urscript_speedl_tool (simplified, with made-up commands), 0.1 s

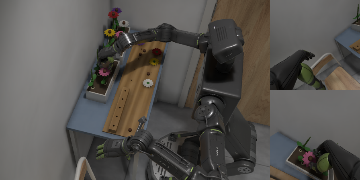R -91 1284 1123, -3 99 -10, -97 0 25, 15, tips 15 26 125, 15 68 126, 6 44 74, -10 40 66, -22 39 59. L -21 1183 567, 0 100 0, 97 0 -25, 96, tips 15 12 123, 21 -106 124, 4 -106 125, -13 -107 122, -28 -104 102. Base. Camera 2254, 4 80 60, 100 -5 0

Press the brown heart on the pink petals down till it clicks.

right: speedl(in_tool([0.019, 0.017, 0.052, 0.04, -0.09, -0.08]), a=5)
right: rq_move(228)
right: set_thumb([0.001, 0.062, 0.000])
right: set_index([-0.003, -0.057, -0.001])
right: set_middle([0.000, 0.000, 0.000])
right: set_ring([0.000, 0.000, 0.000])
right: set_little([0.000, 0.000, 0.000])
left: speedl(in_tool([0.000, 0.000, 0.000, 0.00, 0.00, 0.00]), a=5)
left: rq_move(0)
left: set_thumb([0.000, 0.000, 0.000])
left: set_index([0.000, 0.000, 0.000])
left: set_middle([0.000, 0.000, 0.000])
left: set_ring([0.000, 0.000, 0.000])
left: set_little([0.000, 0.000, 0.000])
set_base([0.000, 0.000, 0.00])
